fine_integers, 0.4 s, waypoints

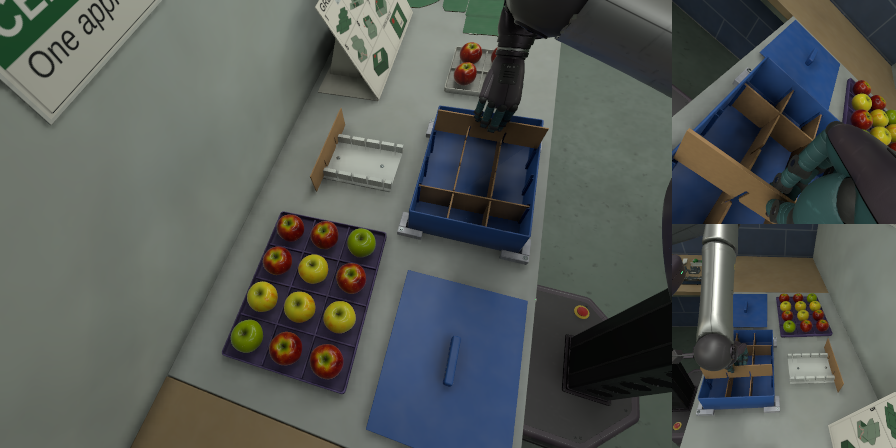R 384 -267 132, 3 0 -100, -4 100 0, 0, tips 15 37 124, 21 51 126, 4 53 125, -13 50 122, -28 50 110. Base. Camera 451 376 770, 27 -42 -87, -94 -33 -13
38416,-26662,13214,-648,31103,-21,0,1496,3687,12447,2114,5072,12565,363,5294,12464,-1255,5029,12178,-2781,5008,10962,0,0,0

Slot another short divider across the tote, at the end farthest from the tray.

38605,-26596,11614,-662,31444,-21,0,1591,4528,12199,2107,4959,12482,372,5402,12514,-1219,4846,12096,-2779,4987,10955,-63,-12,-2
